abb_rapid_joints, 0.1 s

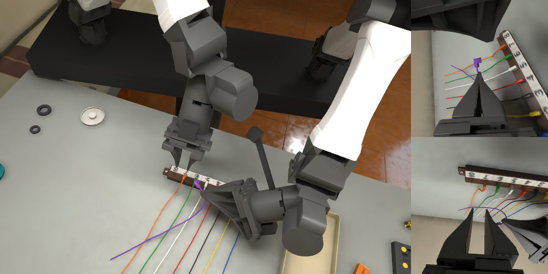R joints 49 28 99 33 122 52, 391 -15 81, 59 -13 -80, 17 98 -3, 20. L joints 15 42 102 13 40 75, 446 36 74, 5 -81 -58, -74 36 -57, 0. Camera 675 -2 601, -56 4 -83, -10 99 11
T_ROB_R: MoveAbsJ [48.5,28.2,98.8,32.8,121.6,52.3], vmax, fine, tool0;
T_ROB_R: g_MoveTo 19.8;
T_ROB_L: MoveAbsJ [14.5,41.7,101.7,12.9,39.5,75.4], vmax, fine, tool0;
T_ROB_L: g_MoveTo 0.0;

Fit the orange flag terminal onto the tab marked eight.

T_ROB_R: MoveAbsJ [48.7,29.2,99.4,31.2,121.7,52.4], vmax, fine, tool0;
T_ROB_L: MoveAbsJ [13.4,42.9,100.4,13.2,35.9,74.0], vmax, fine, tool0;
